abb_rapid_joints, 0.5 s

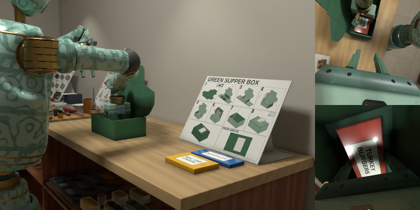R joints 98 2 -109 75 117 -83 11, 504 31 22, 1 0 -100, 100 -6 1, 94. L joints 100 58 -68 109 148 -116 1, 460 227 262, -1 -35 -94, -100 4 0, 40. Torso joints 267. Base. Camera -249 -1223 327, 61 78 -13, 79 -62 0
T_ROB_R: MoveAbsJ [98.4,1.6,-109.4,75.3,116.7,-83.4,11.1], vmax, fine, tool0;
T_ROB_R: g_MoveTo 94.3;
T_ROB_L: MoveAbsJ [100.0,58.2,-68.1,108.8,148.4,-115.8,0.7], vmax, fine, tool0;
T_ROB_L: g_MoveTo 40.5;
Set_torso [267.1];
Set_base [0.0,0.0,0.0];

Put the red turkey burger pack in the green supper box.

T_ROB_R: MoveAbsJ [98.4,1.7,-109.5,75.5,116.7,-83.4,11.2], vmax, fine, tool0;
T_ROB_R: g_MoveTo 106.1;
T_ROB_L: MoveAbsJ [100.1,58.2,-68.1,108.8,148.4,-115.9,0.8], vmax, fine, tool0;
